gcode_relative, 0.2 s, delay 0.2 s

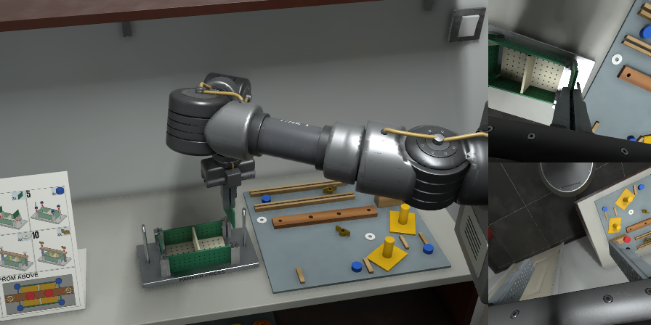R 381 -61 451, 0 0 -100, 0 100 0, 110. L 409 584 137, 1 0 -100, 35 -94 0, 3. Base. Camera -712 527 1066, 81 2 -59, 1 -100 -1

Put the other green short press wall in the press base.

T2 G91 G1 X-1.8 Y-0.4 Z-5.9 A0.1 B-0.2 C-0.4 S0.0
